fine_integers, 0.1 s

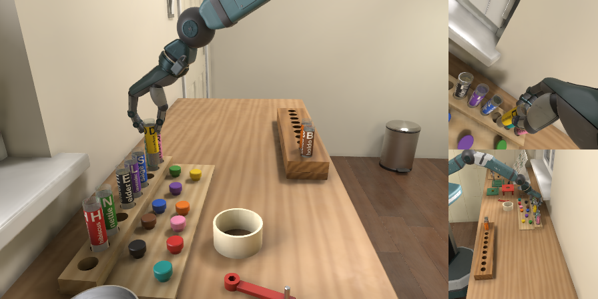R 757 217 153, 0 0 -100, 96 28 0, 19, tips 16 31 124, 24 64 125, 6 65 125. Base. Camera 257 750 394, 46 -80 -39, -87 -50 -1
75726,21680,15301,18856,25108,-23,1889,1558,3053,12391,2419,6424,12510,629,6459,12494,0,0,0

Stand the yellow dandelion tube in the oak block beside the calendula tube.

72197,17857,16188,19292,24775,-26,395,1714,4715,11856,2240,5451,12225,602,5681,12185,-4,-1,-1
